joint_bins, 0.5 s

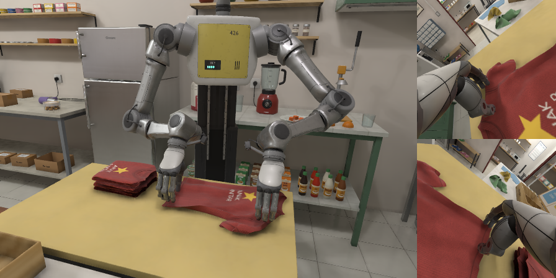R joints 4 24 -43 113 -14 -85 68, 496 -192 34, 0 0 -100, 94 -34 0, 50, tips 13 18 134, 25 84 135, 7 84 135, -11 84 131. L joints 39 35 -73 99 14 -57 65, 606 76 36, 0 0 -100, -94 34 0, 51, tips 13 -17 134, 25 -84 135, 7 -85 135, -11 -85 131. Torso joints 849. Base. Camera 1266 -140 472, -95 7 -31, 7 100 2

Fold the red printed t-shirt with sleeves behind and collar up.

126 127 127 117 125 138 131 122 128 128 128 128 128 128 128 128 128 128 128 128 124 123 127 117 123 136 127 126 128 128 128 128 128 128 128 128 128 128 128 128 128 128 128 128
